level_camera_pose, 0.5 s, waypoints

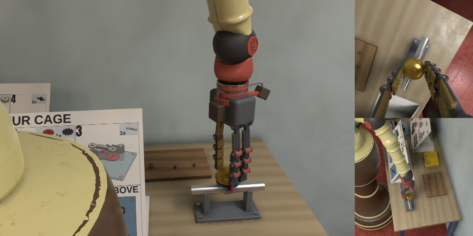R 106 390 612, 0 100 1, 50 1 -86, 53. Camera 516, -1 40 92, 100 2 0
R526598403500600501550501414053

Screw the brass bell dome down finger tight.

R527598403500600500478500402050
